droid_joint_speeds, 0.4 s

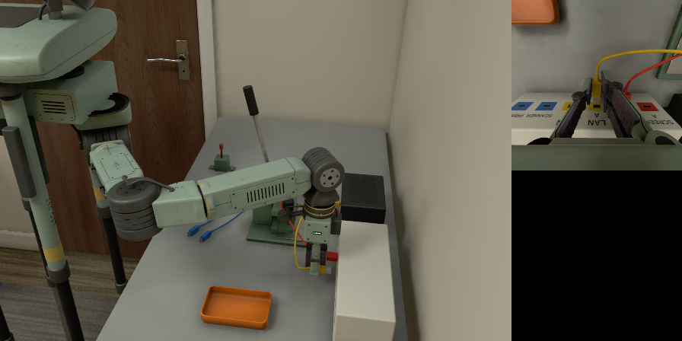R joints 62 95 -85 90 -85 95 -152, 757 -160 62, 0 0 -100, -1 100 0, 14. Torso joints 618. Base. Camera 782 -1019 815, -15 84 -51, 98 18 -1

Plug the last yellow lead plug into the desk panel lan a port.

[-0.06, 0.00, -0.01, -0.09, -0.01, 0.00, -0.04, 1.00, 0.000, 0.000, 0.000, 0.000]
